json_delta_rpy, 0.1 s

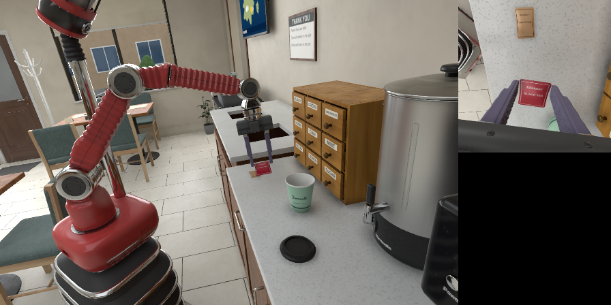R 522 438 977, 15 -6 -99, 82 56 9, 59. Camera 1002 -339 1392, -58 72 -37, 80 58 -13

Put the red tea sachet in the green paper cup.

{"arm": {"position": {"x": 12.3, "y": -4.5, "z": 14.9}, "rotation": {"roll": 4.9, "pitch": 2.0, "yaw": -3.0}, "grip": 0.42}}
